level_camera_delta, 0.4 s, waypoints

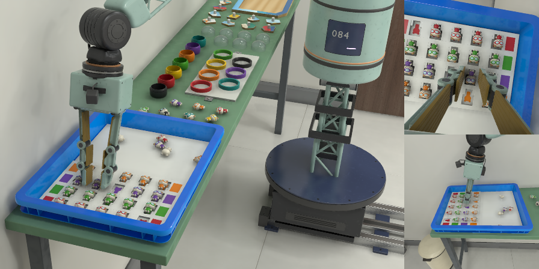R -220 805 1157, -7 96 -26, -96 0 26, 33. Camera 847, 1 51 86, 100 -3 0

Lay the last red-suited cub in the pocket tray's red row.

R518467528505487503494
